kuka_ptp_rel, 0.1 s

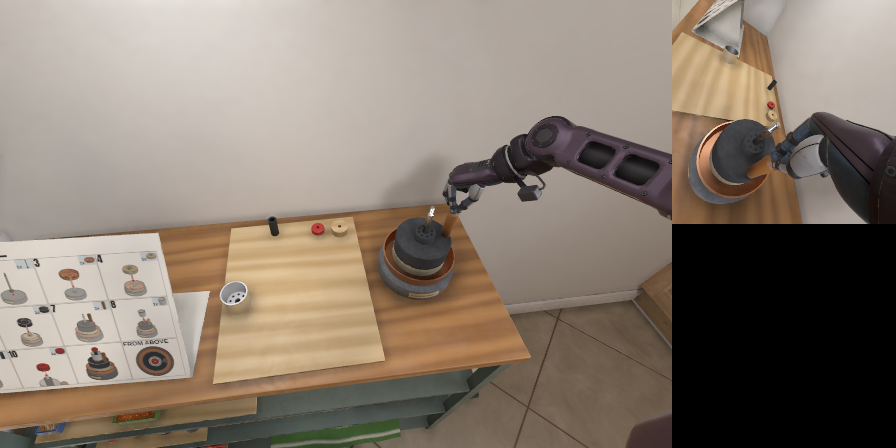R joints 90 63 -103 77 122 -51 -53, 541 -307 216, 0 0 -100, 60 80 0, 0, tips 13 35 104, 20 42 105, 6 42 105, -8 34 51, -18 33 47. Torso joints 807. Base. Camera 129 -13 666, 66 -8 -75, -13 -99 0

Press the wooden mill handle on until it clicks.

PTP_REL {A1 -0.25, A2 -0.15, A3 0.08, A4 -0.28, A5 0.10, A6 0.08, A7 -0.22}
